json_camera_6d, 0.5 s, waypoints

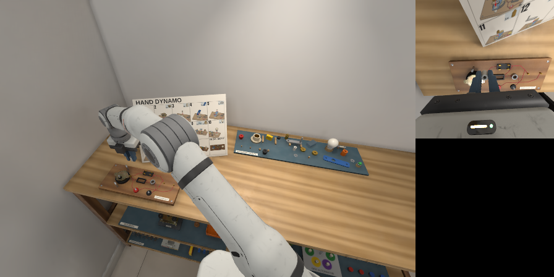R -326 83 804, 1 71 70, 99 11 -12, 14. Base. Camera 730, 0 -71 -71
{"arm": {"position": [-0.326, 0.083, 0.804], "rotation": [0.169, -0.694, 0.700, 0.986, 0.114, -0.125], "gripper": 0.014}, "base": [0.000, 0.000, 0.000]}

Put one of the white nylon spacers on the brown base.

{"arm": {"position": [-0.364, 0.102, 0.820], "rotation": [0.159, -0.694, 0.702, 0.987, 0.112, -0.113], "gripper": 0.011}, "base": [0.000, 0.000, 0.000]}
